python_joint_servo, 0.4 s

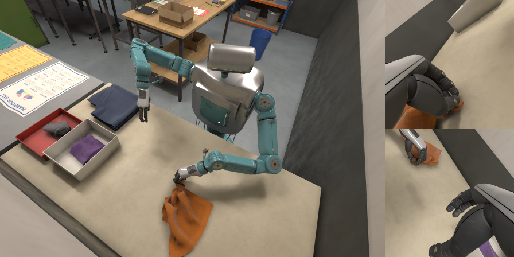R joints 145 72 -109 127 94 -61 25, 484 -241 973, 3 2 -100, 85 53 4, 67, tips 15 6 124, 22 88 125, 4 88 126. L joints 68 36 -56 106 44 -53 22, 615 74 815, 25 -20 -95, -74 60 -32, 0, tips 15 -42 122, 21 -56 124, 4 -56 124. Torso joints 156. Base. Camera 907 268 1684, -54 -29 -79, -55 83 7
right.servo_j([2.531, 1.265, -1.907, 2.222, 1.645, -1.073, 0.444])
right.gripper.move(0.067)
right.move_thumb(0.015, 0.006, 0.124)
right.move_index(0.022, 0.088, 0.125)
right.move_middle(0.004, 0.088, 0.126)
left.servo_j([1.188, 0.637, -0.985, 1.853, 0.773, -0.921, 0.385])
left.gripper.move(0.000)
left.move_thumb(0.015, -0.042, 0.122)
left.move_index(0.021, -0.056, 0.124)
left.move_middle(0.004, -0.056, 0.124)
torso.move(0.156)
base.move(0.000, 0.000, 0.000)

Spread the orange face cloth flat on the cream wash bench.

right.servo_j([2.530, 1.264, -1.908, 2.220, 1.645, -1.072, 0.443])
right.gripper.move(0.068)
left.servo_j([1.172, 0.550, -1.013, 1.897, 0.671, -0.993, 0.462])
left.gripper.move(0.005)
left.move_thumb(0.015, -0.038, 0.123)
left.move_index(0.021, -0.057, 0.124)
